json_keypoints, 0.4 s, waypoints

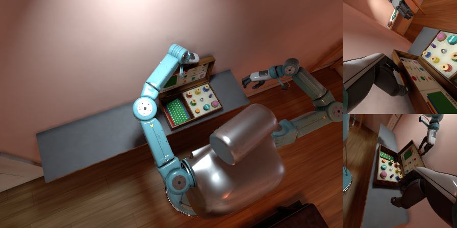R 372 -351 232, 0 0 -100, 55 83 0, 32, tips 15 23 124, 21 70 125, 4 70 126. L 591 -58 278, 31 1 -95, -2 100 0, 28, tips 15 -16 124, 15 -76 125, 6 -44 66. Base. Camera 69 347 1136, 32 -23 -92, -40 -91 9
{"right": {"points": [371.5, -350.4, 351.6, 357.4, -372.5, 231.7, 386.2, -329.3, 231.5], "thumb": [15.2, 23.5, 124.0], "index": [21.0, 70.4, 125.5], "middle": [4.0, 70.4, 125.7]}, "left": {"points": [553.3, -59.2, 391.9, 590.4, -34.2, 277.9, 591.4, -82.6, 277.9], "thumb": [15.1, -16.2, 124.2], "index": [15.3, -75.6, 125.3], "middle": [6.1, -43.6, 65.9]}, "base": [0.0, 0.0, 0.000]}

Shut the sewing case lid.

{"right": {"points": [371.5, -350.4, 351.6, 357.3, -372.7, 231.7, 386.2, -329.2, 231.6], "thumb": [15.0, 23.9, 124.0], "index": [20.8, 69.6, 125.5], "middle": [4.0, 70.0, 125.6]}, "left": {"points": [532.8, -59.5, 393.8, 569.8, -41.7, 279.8, 570.5, -75.6, 279.7], "thumb": [16.1, -32.3, 121.4], "index": [17.2, -58.5, 122.2], "middle": [6.1, -43.5, 63.5]}}
